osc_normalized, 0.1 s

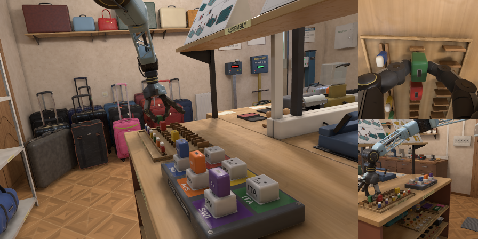R 833 191 77, 6 -3 -100, 94 -34 7, 19, tips 0 -22 175, 30 122 159, 0 21 177, -30 122 159. Camera 247 -771 304, 58 78 -21, 79 -61 -9

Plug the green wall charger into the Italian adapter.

[-0.018, -0.059, 0.109, 0.000, 0.000, 0.000, 0.95, 0.000, 0.014, -0.010, 0.000, -0.016, 0.011, 0.000, -0.014, -0.017, 0.000, -0.014, 0.011]
